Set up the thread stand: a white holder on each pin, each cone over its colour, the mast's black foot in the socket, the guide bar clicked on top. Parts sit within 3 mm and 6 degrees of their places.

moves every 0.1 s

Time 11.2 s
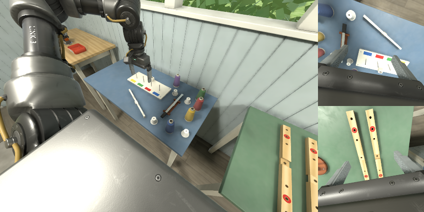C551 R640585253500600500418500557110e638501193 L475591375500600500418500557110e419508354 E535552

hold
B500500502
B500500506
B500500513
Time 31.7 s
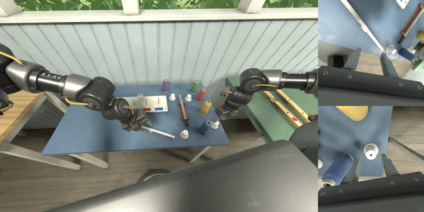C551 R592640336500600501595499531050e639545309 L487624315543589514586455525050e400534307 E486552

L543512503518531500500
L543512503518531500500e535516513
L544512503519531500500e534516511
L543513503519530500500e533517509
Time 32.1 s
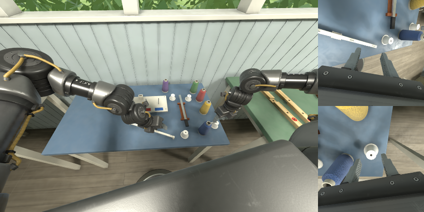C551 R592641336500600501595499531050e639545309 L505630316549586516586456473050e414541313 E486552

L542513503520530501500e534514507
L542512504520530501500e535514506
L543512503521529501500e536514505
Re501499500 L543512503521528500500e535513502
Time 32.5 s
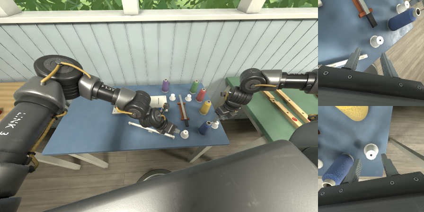C551 R592641336500600501595499531050e639545309 L523635318555582518565472429050e429548316 E486552

L543513503522529501500e535514501
L541512503522528501500e528524499
L533510503518521501500e522523498
L522506502512514500500e514516498
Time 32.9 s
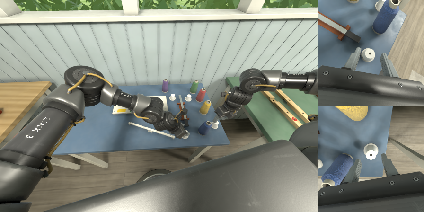C551 R592641336500600501595499531050e639545309 L539640319560577520535496407050e442555315 E486552

L511503501507507500500e506509499
hold
hold
hold
hold
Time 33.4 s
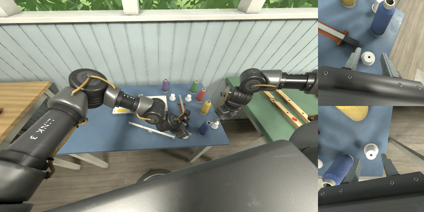C551 R592640336500600501595499531050e639545309 L541640320561577521532500405050e444558315 E486552

L499510499e495515499
L498519499500501500500e493528497
L498523500e495528496
L499521501500500500466
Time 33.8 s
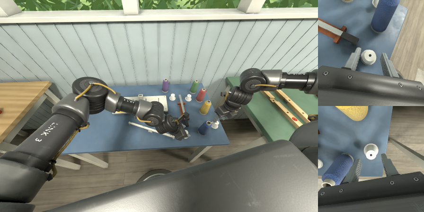C551 R592640336500600501595499531050e639545309 L541647319561577520531500405050e442566314 E486552

L500514500
L500506499
hold
hold
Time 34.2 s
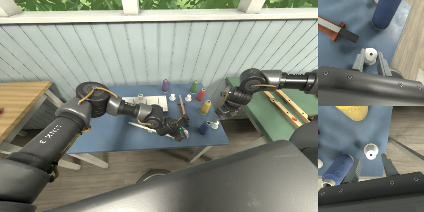C551 R592641336500600501595499531050e639545309 L541650319561576520531500405028e442569314 E486552

hold
hold
hold
L494494503499499501500
L486487507499497501500
